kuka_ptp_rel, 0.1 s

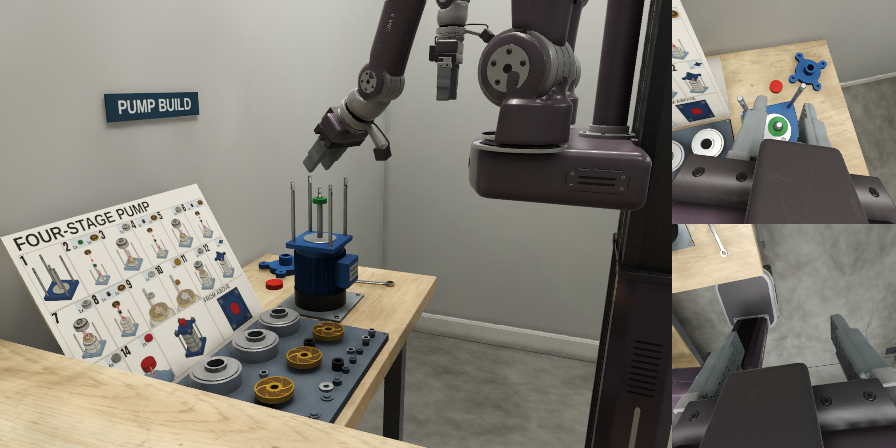R joints 25 -4 0 132 0 51 -29, 286 -295 1156, 1 0 -100, 6 -100 0, 94. L joints -19 -5 58 107 0 -25 0, 457 52 1028, 67 -23 -70, -32 -95 0, 36. Torso joints 778. Base. Camera -24 996 1180, 41 -88 -26, -91 -42 0

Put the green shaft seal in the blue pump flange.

L: PTP_REL {A1 -0.62, A2 0.05, A3 2.79, A4 0.28, A5 1.74, A6 -7.31, A7 -0.92}
